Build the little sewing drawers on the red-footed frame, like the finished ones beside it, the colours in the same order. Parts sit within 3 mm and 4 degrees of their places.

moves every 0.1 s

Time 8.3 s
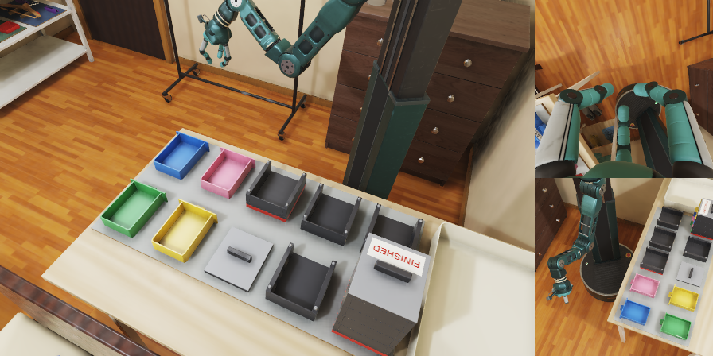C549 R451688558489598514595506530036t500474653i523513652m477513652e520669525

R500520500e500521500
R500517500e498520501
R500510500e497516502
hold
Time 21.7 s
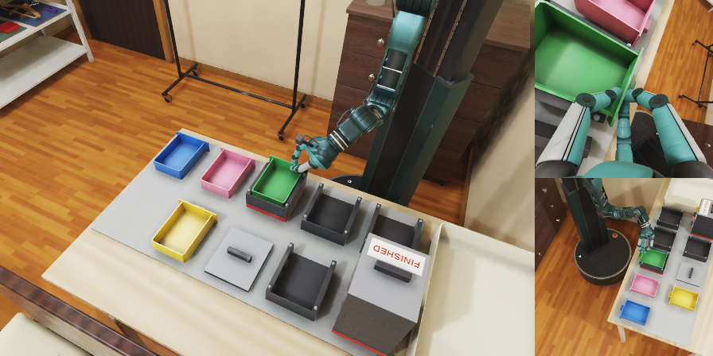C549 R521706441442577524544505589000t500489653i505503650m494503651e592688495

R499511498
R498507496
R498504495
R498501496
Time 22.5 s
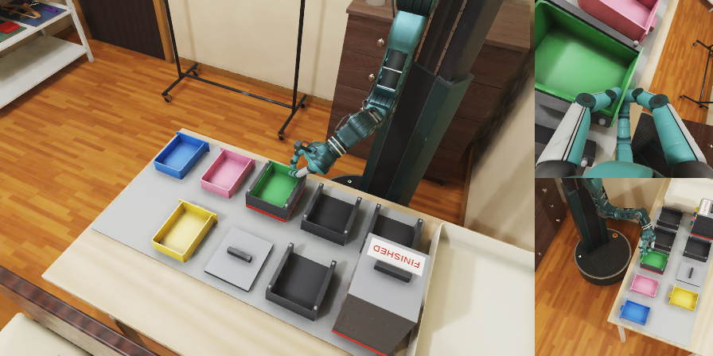C549 R520709439441577524545505589000t500489653i505503650m494503651e592688495

R500501499t500514492i487492491m514492490
Rt500499500i499500500m501500500
Ri501500500m499500500
Rt500499500i501501500m499501500
R499501499t500499499i501501499m499501499
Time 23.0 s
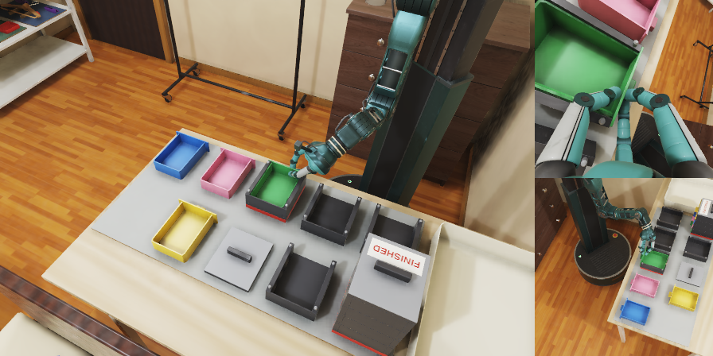C549 R520709439441577524544506589004t500486654i507504651m492504652e592688495

R499500499t500498499i502501499m498501499
R499493499t500492499i509505501m491505500
R500484500t500488499i516509501m484509500
R500475500500499499500i515509502m483510500
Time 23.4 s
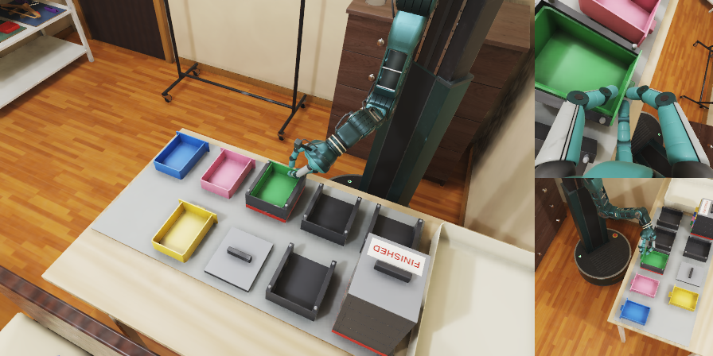C549 R520706439441577524544506589021t500479653i515508651m485509652e592688494

R499469497500497499500i509505501m491505500
R498469486501491498500i503502501m498501501
R496475473501485496500
R494484456499478496500
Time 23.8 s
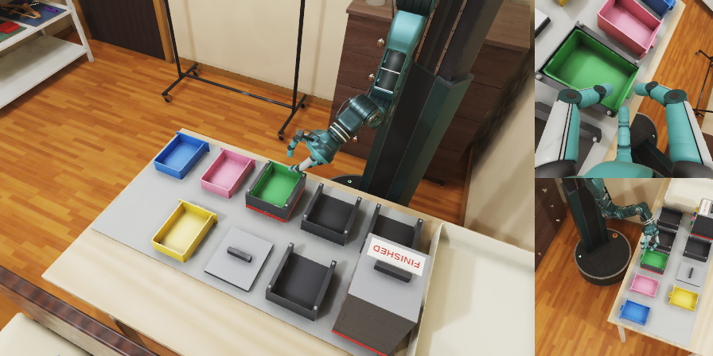C549 R519695435441579519536504593038t500473652i523513652m476514652e587686487

R492492443497474496500
R492499438494474496500
R492503437492475496500
R492506437489477496500
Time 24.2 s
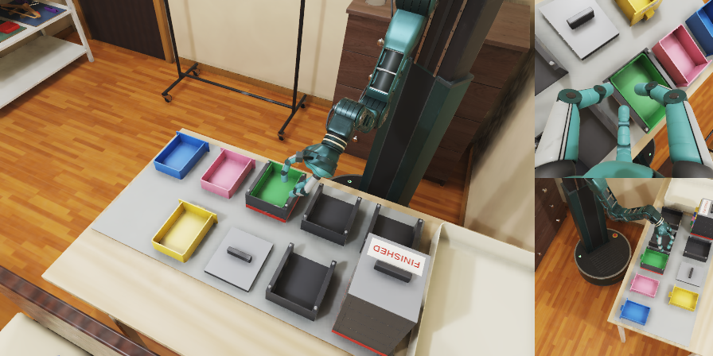C549 R516692407444583490497509599037t500473652i523513652m477513653e579681477

R491507437487480494500
R490508439485484491500
R490508441484488490500
R490508446483493489500
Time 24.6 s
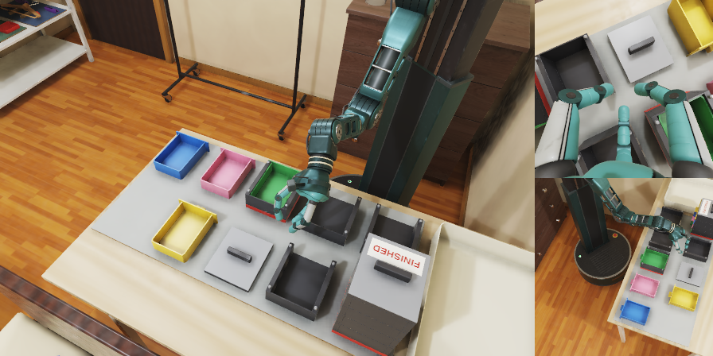C549 R513695380460583462475530592037t500473652i523513652m477513653e570674468

R491508452484496489500
R493508460486499490500
R494508467488501492500
R496508478491502495500
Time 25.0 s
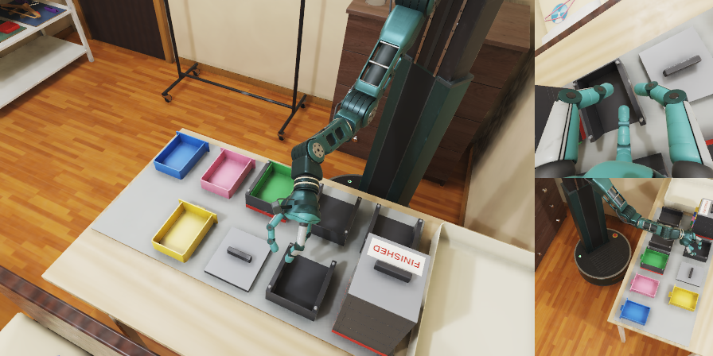C549 R511698361473579445479551583037t500473652i523513652m477513653e563665460

R498508488495502497500
R499507495497502499500
R500504498
R500503500
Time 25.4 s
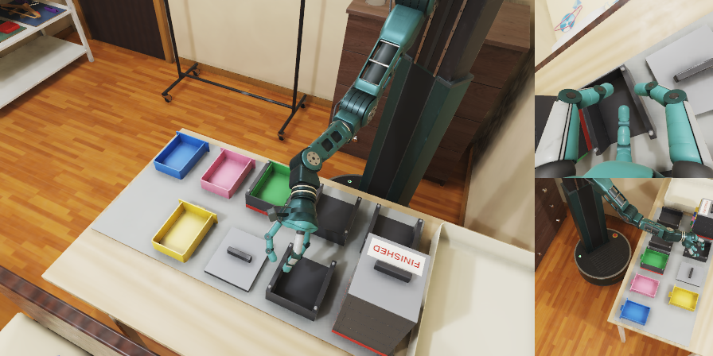C549 R510700357473577442482556581037t500473652i523513652m477513653e562663458

R500501500
hold
hold
R499506502
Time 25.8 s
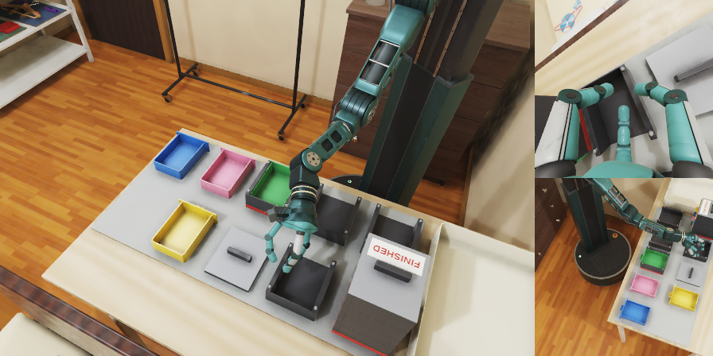C549 R510701357473576441482556581037t500473652i523513652m477513653e562663458

R499514503
R499521502
R500523500
R499521500500501500500
